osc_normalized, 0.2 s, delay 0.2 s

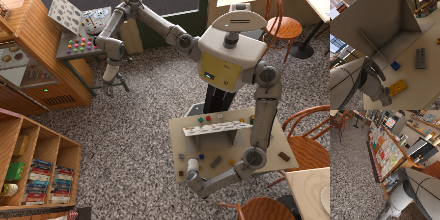R 503 -440 477, 0 0 -100, 100 0 0, 104, tips 9 -10 133, 25 112 135, 6 113 135, -11 113 131. L 567 131 54, 0 0 -100, 84 55 0, 10, tips 17 -32 122, 18 -70 123, 7 -47 80, -11 -43 71. Base. Camera 760 184 1268, -32 -34 -88, -57 81 -11

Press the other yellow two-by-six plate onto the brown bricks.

[0.000, 0.000, 0.000, 0.000, 0.000, 0.000, -1.00, 0.000, 0.000, 0.000, 0.000, 0.000, 0.000, 0.000, 0.000, 0.000, 0.000, 0.000, 0.000, 0.002, -0.002, -0.081, 0.000, 0.000, 0.000, 0.81, 0.000, 0.000, 0.000, 0.000, 0.000, 0.000, 0.000, 0.000, 0.000, 0.000, 0.000, 0.000, 0.000, 0.000, 0.000]
